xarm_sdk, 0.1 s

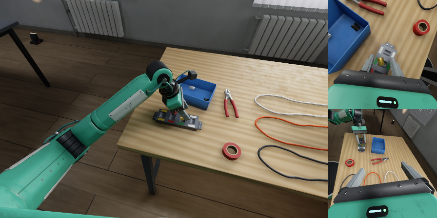R 550 -448 278, 44 72 -53, 89 -28 36, 110. L 566 -49 60, 3 -49 -87, -100 -8 1, 48. Camera 133 4 566, 66 5 -75, 8 -100 0
right.set_servo_cartesian([550.2, -448.0, 277.6, 145.8, -50.4, 99.9])
right.set_gripper_position(850)
left.set_servo_cartesian([565.5, -49.0, 59.7, 179.3, -29.4, -85.3])
left.set_gripper_position(373)

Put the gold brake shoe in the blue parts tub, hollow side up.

right.set_servo_cartesian([550.4, -448.0, 277.5, 145.8, -50.4, 99.9])
left.set_servo_cartesian([566.5, -49.1, 54.8, 179.9, -28.9, -77.6])
left.set_gripper_position(342)
